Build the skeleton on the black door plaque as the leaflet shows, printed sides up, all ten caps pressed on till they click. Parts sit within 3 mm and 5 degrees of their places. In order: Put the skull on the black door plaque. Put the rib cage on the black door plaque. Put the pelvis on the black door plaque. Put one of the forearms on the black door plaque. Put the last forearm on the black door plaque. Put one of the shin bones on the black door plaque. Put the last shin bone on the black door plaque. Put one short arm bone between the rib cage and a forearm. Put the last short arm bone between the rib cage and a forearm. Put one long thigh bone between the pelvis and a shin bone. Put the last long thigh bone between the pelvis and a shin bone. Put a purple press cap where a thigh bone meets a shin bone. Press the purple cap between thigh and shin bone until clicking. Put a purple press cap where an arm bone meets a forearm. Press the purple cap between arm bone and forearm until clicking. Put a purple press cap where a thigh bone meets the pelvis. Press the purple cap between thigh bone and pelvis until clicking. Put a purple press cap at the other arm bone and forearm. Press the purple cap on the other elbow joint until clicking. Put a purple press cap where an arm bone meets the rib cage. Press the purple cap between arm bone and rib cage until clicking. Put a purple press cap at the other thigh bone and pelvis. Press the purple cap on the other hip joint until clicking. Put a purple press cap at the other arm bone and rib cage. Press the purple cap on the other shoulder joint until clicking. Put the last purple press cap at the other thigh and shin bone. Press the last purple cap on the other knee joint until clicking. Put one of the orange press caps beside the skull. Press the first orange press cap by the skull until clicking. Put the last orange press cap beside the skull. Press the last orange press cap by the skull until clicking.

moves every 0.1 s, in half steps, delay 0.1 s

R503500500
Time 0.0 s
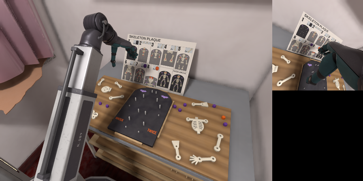C541 R477588415500600501573500569093t515490622i521603619m504605623r487605619l472601598e454555375

Rm500499500
Ri498500500m500485501r500493502l500498501
Ri496500500m500461494r500464501l501481507
Ri495500500m501443477r501442485l504457503
Rm502449466r503439464l509440482
Rm502471471r504462462l509452467
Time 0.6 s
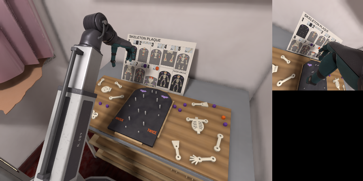C541 R477588415500600501573500569071t515490622i517603619m505547604r489547607l475558602e453555376

Rm501489484r503484472
Rm501497494r501496488l502495487
Rr500499495l502499498
R505500506l501499498
R509500519m500500499r500500498
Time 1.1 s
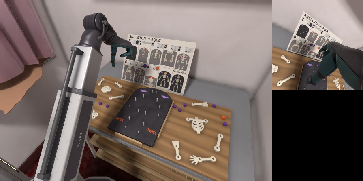C541 R477588416500600501573500569065t515490622i516603619m506536588r491531580l481533573e454555376

R511500525
R513500527l501500498
R510500520l501500499
hold
R502500501500500500500
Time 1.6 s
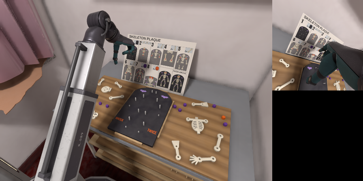C541 R479588421500600500573500569065t515490622i516603619m506536587r491532579l481532571e455555381

hold
R503500500
hold
hold
R507500497
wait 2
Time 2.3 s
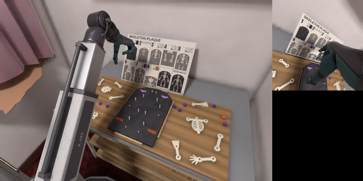C541 R479588421500600500573500569065t515490622i516603619m506536587r491532579l481532571e455555381

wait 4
Re499500502
hold
Re499500502
Re500500500
Re500498500
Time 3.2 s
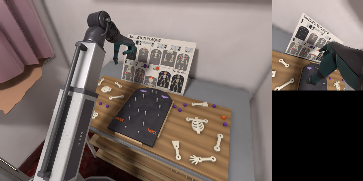C541 R479588421500600500573500569065t515490622i516603619m506536587r491532579l481532571e456555381

hold
Re500498500
hold
R503500500e500496500
Re501500498
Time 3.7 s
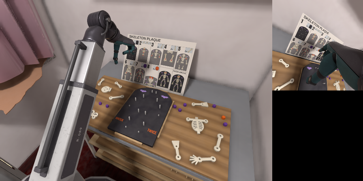C541 R479589421500600500573500569065t515490622i516603619m506536587r491532579l481532571e455554380

Re498496499
Re500496497
Re498496499
Re500496497
Re500496497
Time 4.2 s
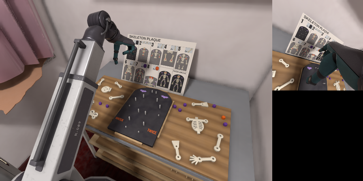C541 R479589421500600500573500569065t515490622i516603619m506536587r491532579l481532571e455553380

Re500494497
Re500494497
Re500494497
Re500494497
Re498492496
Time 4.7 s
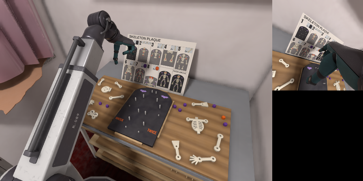C541 R479589421500600500573500568065t515490622i516603619m506536587r491532579l481532571e455552379

Re500494497
Re498492496
R502500497e498494496
Re498494496
Re500494497
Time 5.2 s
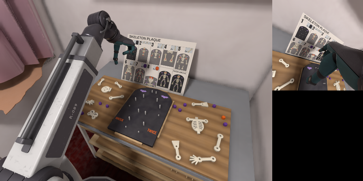C541 R479589421500600500573500568065t515490622i516603619m506536587r491532579l481532571e455550378

Re500492497
Re500492497
Re500492497
Re500492497
Re500492497
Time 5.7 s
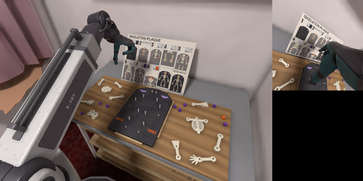C541 R479589421500600500573500568065t515490622i516603619m506536587r491532579l481532571e454548377

Re500492497
Re500492497
Re500492497
Re500492497
Re500490497
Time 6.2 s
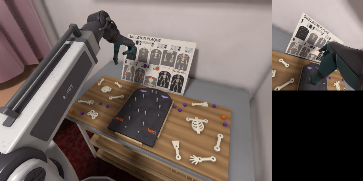C541 R479589421500600500573500568065t515490622i516603619m506536587r491532579l481532571e454546376

Re500490497
Re500490497
Re500490497
Re500490497
Re500492497
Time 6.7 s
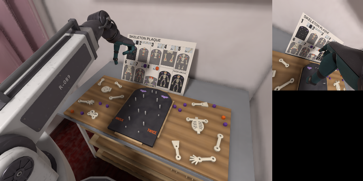C541 R479589421500600500573500568065t515490622i516603619m506536587r491532579l481532571e454544376

Re498492499
R501498498e500494500
Re498492499
hold
Re500494500
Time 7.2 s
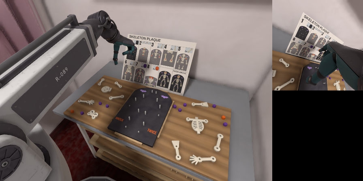C541 R479588421500600500573500568065t515490622i516603619m506536587r491532579l481532571e454542376

Re502496501
Re503494500
R504498498e500496500
Re500494500
hold
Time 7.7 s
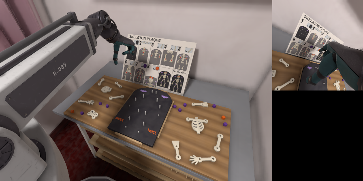C541 R479588421500600500573500568065t515490622i516603619m506536587r491532579l481532571e454541375

hold
hold
hold
hold
hold
B500497500
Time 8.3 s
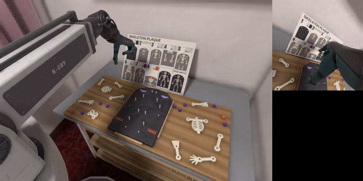C541 R479588421500600500573500568065t515490622i516603619m506536587r491532579l481532571e454540375

B499487500
B497472500
B495458500
B495449500
B495445500
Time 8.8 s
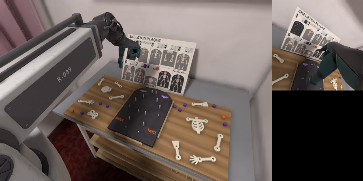C541 R487588410500600500573500568065t515490622i516603619m506536587r491532579l481532571e461540366

B495446500
B495452500
B496464500
B498479500
hold
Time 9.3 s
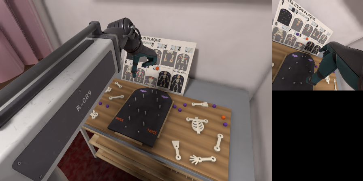C541 R502588391500600501573500568065t515490622i516603619m506536587r491532579l481532571e476540347

hold
hold
hold
hold
R499544502t500504500i499497501
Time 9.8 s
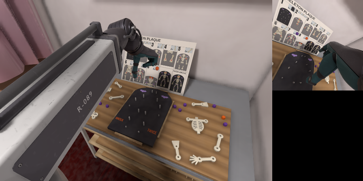C541 R502588391500600500573500568065t515490622i516603619m506536587r491532579l481532571e477540345

R491588506500496500500t500507500i499494502
R473608517500490500500t500510500i500491502
R452604532500486500500t500510500i500490503
R426606548500480500500t500510496i500491498
R408604560502472501500t500510491i500491493
